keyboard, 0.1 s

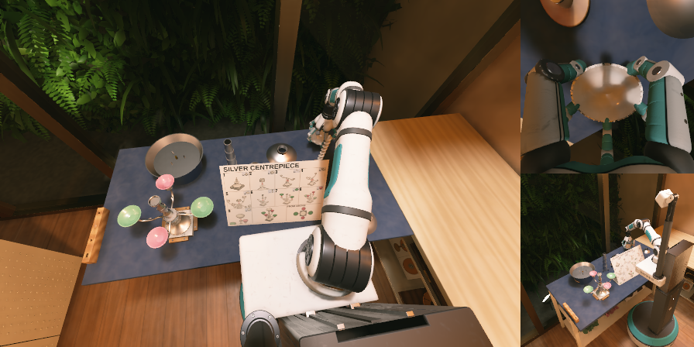R 322 824 740, 0 100 0, -6 0 100, 98, tips 0 -61 147, 54 -18 147, 33 45 146, -33 44 146, -54 -18 147. Base. Camera 896, 0 85 52, 100 0 0

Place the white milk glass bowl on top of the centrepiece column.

> r3 s1 x15
